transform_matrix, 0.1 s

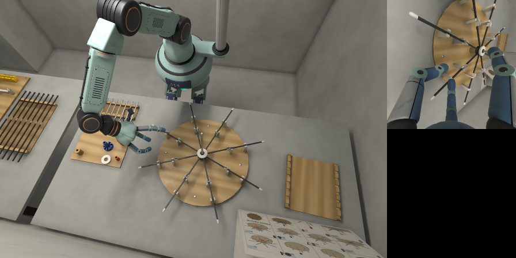R 465 -7 128, -15 61 -78, 55 70 45, 69, tips 0 -16 146, 71 41 147, -26 15 147. Base. Camera 794 286 929, -46 -14 -88, -19 98 -5
matrix: -0.823 0.547 -0.151 0.465 0.356 0.705 0.613 -0.007 0.442 0.451 -0.775 0.128; gripper: 0.069; thumb: 0.000 -0.016 0.146; index: 0.071 0.041 0.147; middle: -0.026 0.015 0.147
base: 0.000 0.000 0.000

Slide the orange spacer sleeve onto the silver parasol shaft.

matrix: -0.829 0.537 -0.154 0.486 0.349 0.713 0.608 -0.068 0.437 0.450 -0.779 0.121; thumb: 0.000 -0.016 0.147; index: 0.070 0.041 0.147; middle: -0.026 0.016 0.146
